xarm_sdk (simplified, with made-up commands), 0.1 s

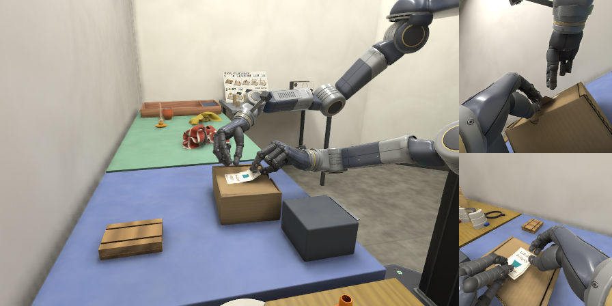R 690 -61 113, 3 64 -77, 95 22 22, 7, tips 15 36 125, 24 58 126, 6 58 126, -10 40 66, -21 39 59. L 633 -22 97, 87 10 -48, -48 -8 -87, 0, tips 15 -38 124, 23 -50 125, 6 -52 125, -10 -41 61, -21 -40 55. Base. Camera 832 635 374, -18 -93 -32, -98 19 -1
right.set_servo_cartesian([690.3, -60.6, 112.9, 164.1, -37.2, 112.8])
right.set_gripper_position(61)
right.move_thumb(15.2, 36.2, 124.6)
right.move_index(23.7, 58.1, 126.1)
right.move_middle(6.3, 58.1, 125.7)
right.move_ring(-10.1, 39.9, 66.1)
right.move_little(-21.0, 39.0, 59.4)
left.set_servo_cartesian([632.7, -22.3, 97.3, -119.0, -1.5, -82.7])
left.set_gripper_position(0)
left.move_thumb(14.8, -38.0, 123.8)
left.move_index(23.1, -50.0, 125.2)
left.move_middle(5.7, -52.1, 125.0)
left.move_ring(-9.6, -41.0, 60.7)
left.move_little(-21.2, -40.4, 55.1)
base.move(0.0, 0.0, 0.0)

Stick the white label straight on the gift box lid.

right.set_servo_cartesian([690.1, -60.4, 112.9, 164.1, -37.2, 112.8])
right.set_gripper_position(58)
right.move_thumb(15.3, 36.2, 124.7)
right.move_index(23.7, 58.0, 126.1)
right.move_middle(6.3, 58.3, 125.8)
right.move_little(-20.6, 39.0, 59.5)
left.set_servo_cartesian([633.1, -22.4, 97.8, -119.0, -1.5, -82.7])
left.move_thumb(14.9, -41.7, 122.8)
left.move_index(23.3, -48.5, 125.0)
left.move_middle(5.6, -50.9, 124.5)
left.move_ring(-9.7, -40.7, 61.2)
left.move_little(-20.9, -40.4, 55.2)
base.move(0.1, -0.1, 0.0)
